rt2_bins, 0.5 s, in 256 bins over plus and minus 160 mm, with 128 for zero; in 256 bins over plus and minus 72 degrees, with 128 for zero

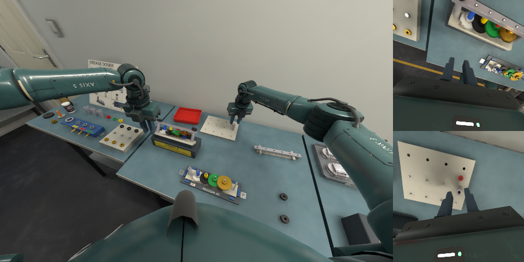R 645 -256 77, 16 0 -99, 0 -100 0, 28. L 497 154 182, 0 0 -100, -30 -95 0, 21. Base. Camera 111 -6 542, 71 -5 -70, -7 -100 0

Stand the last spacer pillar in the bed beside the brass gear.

0 128 127 116 128 127 127 190 128 128 128 128 128 128 206 128 128 128
